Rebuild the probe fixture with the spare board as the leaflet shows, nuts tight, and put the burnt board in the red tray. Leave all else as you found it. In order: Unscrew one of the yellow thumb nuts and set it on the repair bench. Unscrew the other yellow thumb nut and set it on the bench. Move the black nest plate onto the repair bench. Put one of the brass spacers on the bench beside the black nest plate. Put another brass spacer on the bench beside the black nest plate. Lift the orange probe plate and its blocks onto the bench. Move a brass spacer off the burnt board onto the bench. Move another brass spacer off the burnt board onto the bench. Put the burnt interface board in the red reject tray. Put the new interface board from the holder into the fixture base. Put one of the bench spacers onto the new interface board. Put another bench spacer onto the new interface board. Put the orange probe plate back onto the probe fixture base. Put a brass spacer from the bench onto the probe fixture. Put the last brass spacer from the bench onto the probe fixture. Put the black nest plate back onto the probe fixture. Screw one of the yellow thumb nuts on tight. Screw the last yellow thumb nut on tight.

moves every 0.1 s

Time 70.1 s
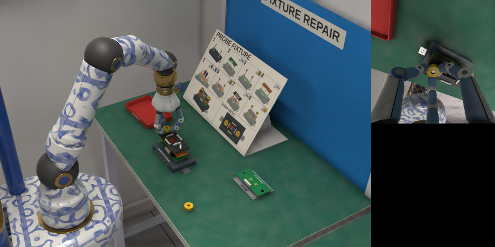C537 R487761593500600500555500417021t500481646i516511646m484507645e451659531

R500499500501442500500
R500499500500442500500m513496494
R500499501500442500500e513504492
R499499501501442501500
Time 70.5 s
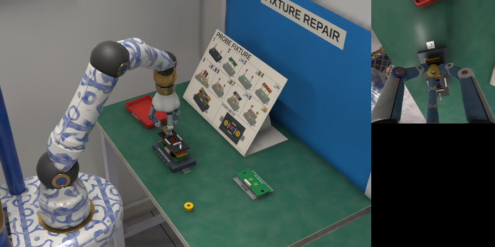C537 R487761593501600500599499490021t500481646i516511646m484507646e455660528

R499499500501442501500
R499499500500442500500
R499499500500442500500
R499499500500442501500e516508490
